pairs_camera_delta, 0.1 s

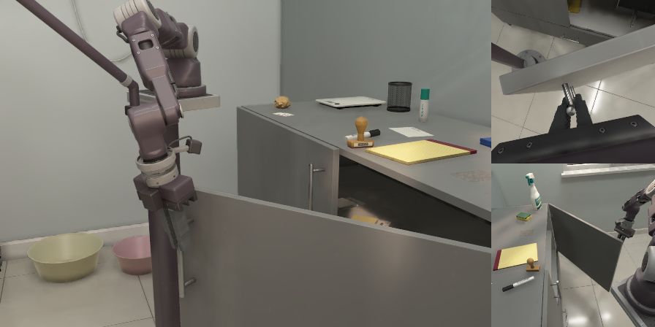R -124 150 1010, 19 87 45, 77 16 -62, 12. Camera 1168, -1 -97 -26

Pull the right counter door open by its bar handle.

position x=-2 y=+1 z=-4 rotation rx=-0.8 ry=-0.4 rz=+0.7 grip=-12
